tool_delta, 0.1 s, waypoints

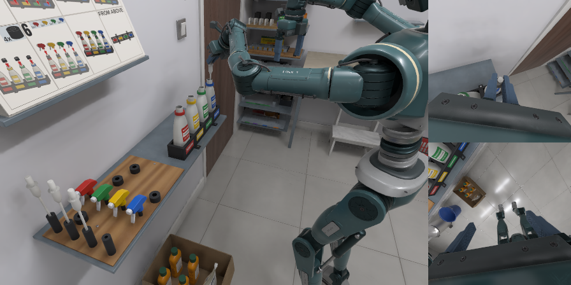R 276 256 958, 0 100 0, 79 0 62, 110. L -12 327 1122, -46 71 53, 78 3 63, 12. Base. Camera 611, 0 56 83, 100 -1 0

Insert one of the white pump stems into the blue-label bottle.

R500500500 L497500503500500500495 B500500500
